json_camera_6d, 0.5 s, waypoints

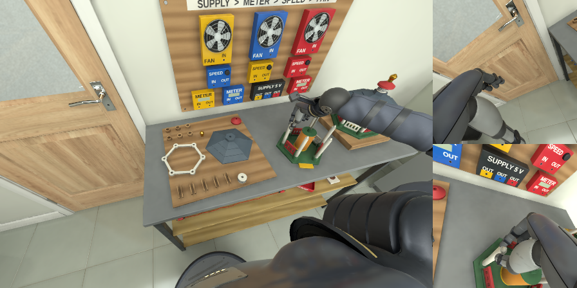R 315 -83 672, -14 62 77, 21 -74 64, 3, tips 15 33 125, 16 59 127, 6 44 66, -10 41 59, -22 41 54. L -462 94 294, 0 65 76, 41 69 -60, 96, tips 15 12 123, 21 -106 124, 4 -106 125, -13 -107 122, -28 -104 102. Base. Camera 597, 0 -65 -76
{"right": {"position": [0.315, -0.083, 0.672], "rotation": [-0.969, -0.246, 0.026, 0.206, -0.744, 0.636], "gripper": 0.003, "thumb": [0.015, 0.033, 0.125], "index": [0.016, 0.059, 0.127], "middle": [0.006, 0.044, 0.066], "ring": [-0.010, 0.041, 0.059], "little": [-0.022, 0.041, 0.054]}, "left": {"position": [-0.462, 0.094, 0.294], "rotation": [0.911, -0.312, 0.268, 0.412, 0.690, -0.595], "gripper": 0.096, "thumb": [0.015, 0.012, 0.123], "index": [0.021, -0.106, 0.124], "middle": [0.004, -0.106, 0.125], "ring": [-0.013, -0.107, 0.122], "little": [-0.028, -0.104, 0.102]}, "base": [0.000, 0.000, 0.000]}

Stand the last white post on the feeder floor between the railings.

{"right": {"position": [0.315, -0.098, 0.655], "rotation": [-0.969, -0.246, 0.026, 0.206, -0.744, 0.636], "gripper": 0.016, "thumb": [0.015, 0.025, 0.125], "index": [0.014, 0.068, 0.126], "middle": [0.006, 0.044, 0.069], "ring": [-0.010, 0.041, 0.062], "little": [-0.021, 0.039, 0.056]}, "left": {"position": [-0.462, 0.094, 0.294], "rotation": [0.911, -0.312, 0.269, 0.411, 0.691, -0.594], "gripper": 0.096, "thumb": [0.015, 0.012, 0.123], "index": [0.021, -0.106, 0.124], "middle": [0.004, -0.106, 0.125], "ring": [-0.013, -0.107, 0.122], "little": [-0.028, -0.104, 0.102]}, "base": [0.000, 0.000, 0.000]}
